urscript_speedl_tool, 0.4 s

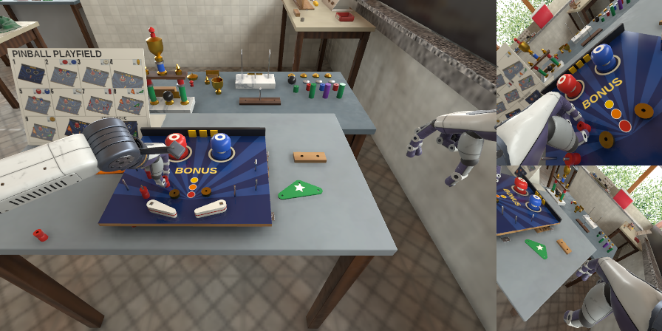R 352 323 338, 0 100 0, -32 0 95, 67, tips 15 5 125, 24 88 126, 6 88 125, -10 40 66, -21 39 60. L -216 460 428, 0 100 0, -1 0 -100, 4, tips 16 -32 124, 17 -58 126, 7 -44 66, -10 -41 58, -21 -41 53. Base. Head -13 44. Camera 1330, 0 70 72, 100 0 0

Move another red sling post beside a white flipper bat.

speedl(in_tool([0.000, 0.000, 0.000, 0.00, 0.00, 0.00]), a=5) # right
rq_move(75) # right
set_thumb([0.000, 0.000, 0.000]) # right
set_index([0.000, 0.000, 0.000]) # right
set_middle([0.000, 0.000, 0.000]) # right
set_ring([0.000, 0.000, 0.000]) # right
set_little([0.000, 0.000, 0.000]) # right
speedl(in_tool([0.016, 0.004, -0.087, 0.00, 0.00, 0.00]), a=5) # left
rq_move(255) # left
set_thumb([0.000, 0.000, 0.000]) # left
set_index([0.000, 0.000, 0.000]) # left
set_middle([0.000, 0.000, -0.004]) # left
set_ring([0.000, -0.002, -0.002]) # left
set_little([-0.001, -0.002, -0.003]) # left
set_base([0.000, 0.000, 0.000])
set_head([0.00, 0.00])
